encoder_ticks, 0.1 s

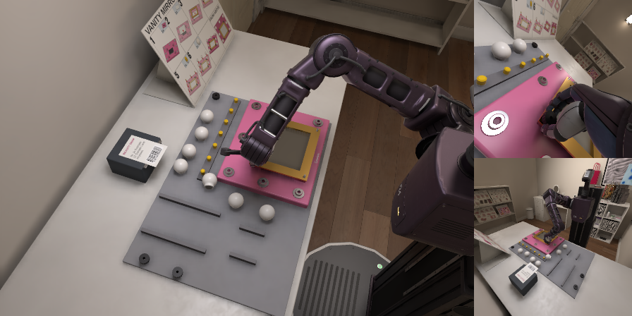R joints 113 5 -138 94 101 -80 159, 486 -92 64, 0 0 -100, 10 -100 0, 20, tips 12 22 105, 20 54 105, 5 54 105, -8 35 47, -18 35 43. Torso joints 600. Base. Camera 369 517 943, 15 -55 -82, -95 -32 4
3336,2106,474,3119,3202,1136,3862,20,12,22,105,20,54,105,5,54,105,-8,35,47,-18,35,43,600,0,0,2048

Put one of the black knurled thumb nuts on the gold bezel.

3337,2107,474,3126,3194,1139,3859,24,12,19,105,20,57,105,5,57,105,-8,34,47,-18,34,44,600,0,0,2048
